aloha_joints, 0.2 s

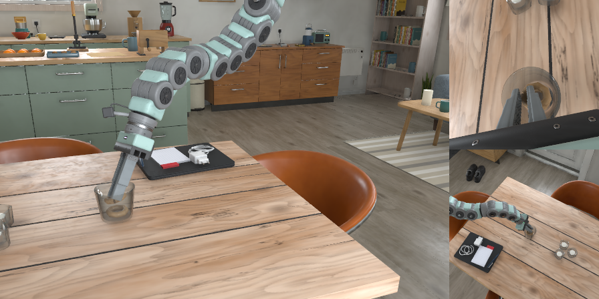R joints 15 7 12 18 20 -21 28, 651 -312 64, 45 -23 -86, -71 -68 -19, 13. Torso joints 426. Base. Camera 1442 76 471, -93 -16 -33, -17 99 1
[0.255, 0.119, 0.215, 0.318, 0.347, -0.373, 0.489, 0.12, 0.426, 0.000, 0.000, 0.000]

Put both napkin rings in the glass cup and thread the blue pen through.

[0.245, 0.120, 0.210, 0.303, 0.340, -0.355, 0.481, 0.07, 0.426, 0.000, 0.000, 0.000]
